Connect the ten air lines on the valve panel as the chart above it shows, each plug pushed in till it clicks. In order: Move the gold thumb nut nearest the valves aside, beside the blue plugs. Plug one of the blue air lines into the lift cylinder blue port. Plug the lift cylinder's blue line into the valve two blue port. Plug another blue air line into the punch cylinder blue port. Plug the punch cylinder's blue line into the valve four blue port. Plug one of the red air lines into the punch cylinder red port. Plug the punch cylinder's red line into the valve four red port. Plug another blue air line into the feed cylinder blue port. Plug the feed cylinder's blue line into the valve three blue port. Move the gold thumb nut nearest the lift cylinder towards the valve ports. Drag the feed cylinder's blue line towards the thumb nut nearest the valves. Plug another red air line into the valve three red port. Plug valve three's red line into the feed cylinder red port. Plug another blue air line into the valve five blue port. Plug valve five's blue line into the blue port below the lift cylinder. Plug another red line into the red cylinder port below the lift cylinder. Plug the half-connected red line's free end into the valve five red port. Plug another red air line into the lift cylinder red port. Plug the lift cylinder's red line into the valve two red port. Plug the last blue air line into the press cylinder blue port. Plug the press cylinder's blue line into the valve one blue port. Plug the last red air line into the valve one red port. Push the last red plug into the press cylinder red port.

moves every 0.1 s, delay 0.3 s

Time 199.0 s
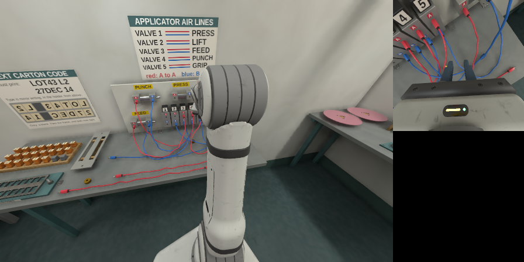C537 R513606408518587546593500464026e514523295 E471537

R502508463500519500500
R501509464500519500500
R501510466500519500500
R502511468499519499500
R503511468499519499500
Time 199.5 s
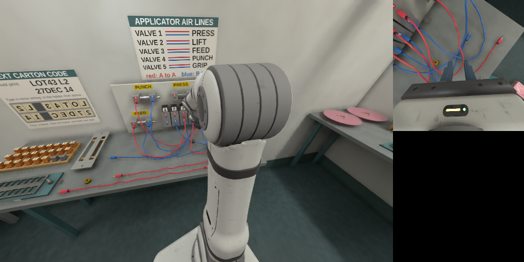C537 R514610389533587538575500434026e514521285 E471537

R502512469500519500500
R502513469500519500500
R502515470500518500500
R502519471500518500500
R502525476499516500500
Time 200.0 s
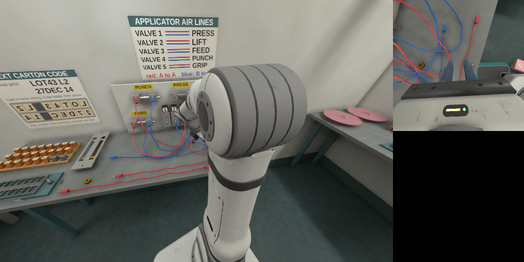C537 R515617372544587524548500412026e515521281 E471537

R502530483499513500500
R501534490500509500500
R500536495500506500500
R500528498
R500514500500501500500
